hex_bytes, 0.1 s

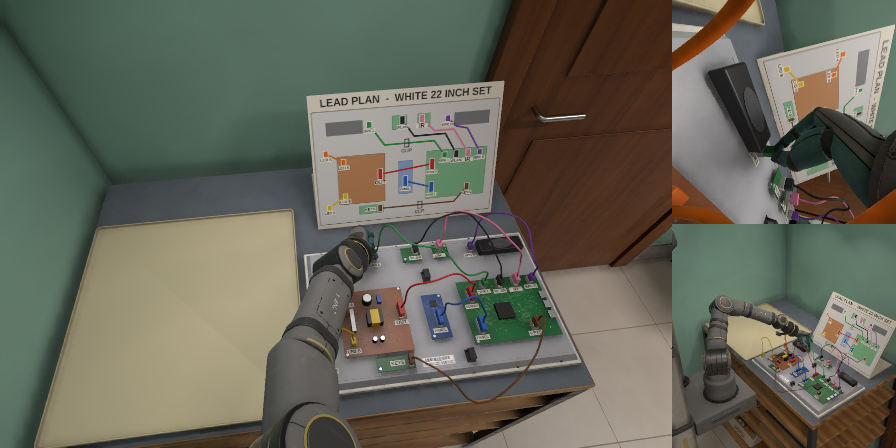R 77 701 436, 52 84 13, -12 -8 99, 0, tips 11 33 104, 14 45 106, 5 37 61. Base. Camera 1601, 0 81 59, 100 0 0

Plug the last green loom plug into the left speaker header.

7FA8027F5800800800FFF800800800800800800800800800800800800
